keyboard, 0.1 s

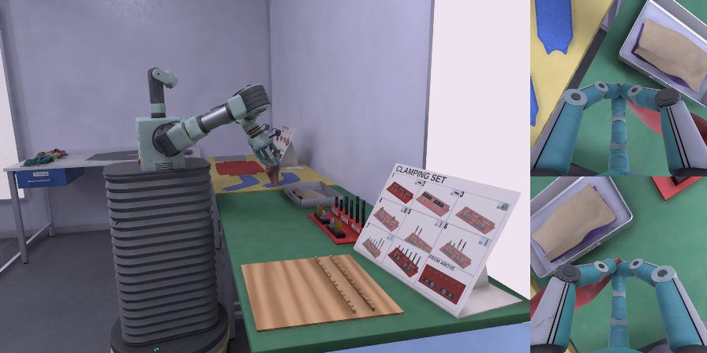R 35 296 1666, 49 87 -4, -70 36 -62, 0, tips 0 -12 145, 6 3 142, -5 3 142. L 1 295 1888, 45 87 20, 86 -36 -36, 1, tips 0 10 145, 7 -2 144, -7 -4 144. Base. Camera 486, -1 20 98, 100 3 0

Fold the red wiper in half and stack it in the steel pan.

R> d12 s2 l1 x1 L> d11 s2 l1 x1
